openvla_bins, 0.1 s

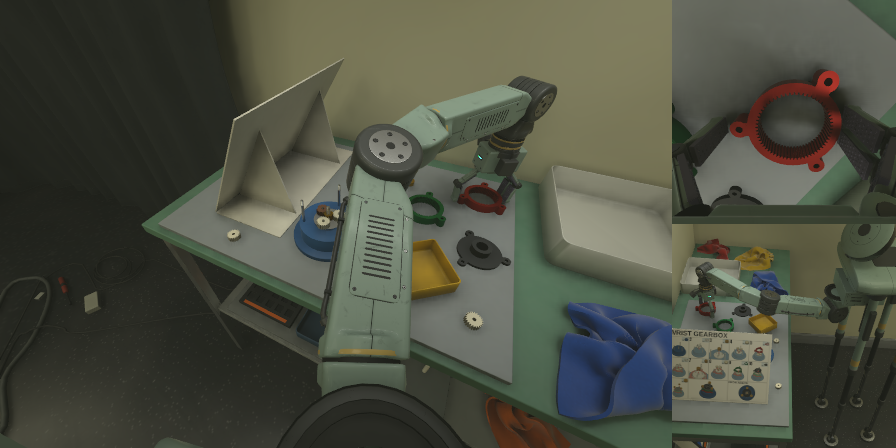R 367 -67 682, 0 71 71, 100 -5 5, 116. Base. Head 18 45. Camera 459, 0 -71 -71

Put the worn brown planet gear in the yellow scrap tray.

129 128 128 128 128 128 252 128 128 128 128 128
